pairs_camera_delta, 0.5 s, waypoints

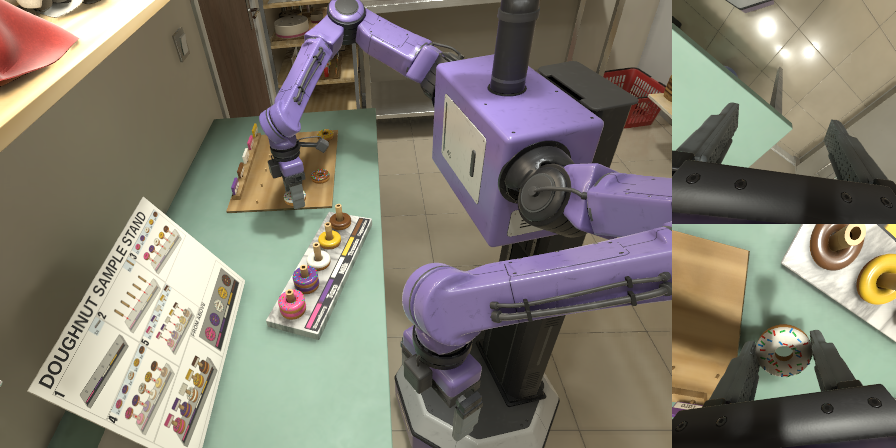R -104 -71 1146, 10 75 66, 37 59 -72, 56. L 141 244 634, 10 75 65, 50 52 -69, 94. Base. Camera 780, -10 -75 -65

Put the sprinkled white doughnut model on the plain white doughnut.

R: position x=+55 y=+97 z=-137 rotation rx=-0.4 ry=+0.0 rz=-0.1 grip=-8 | L: position x=+0 y=+0 z=+0 rotation rx=+0.0 ry=+0.0 rz=+0.0 | base forward=+0 left=+0 turn_left=+0.0
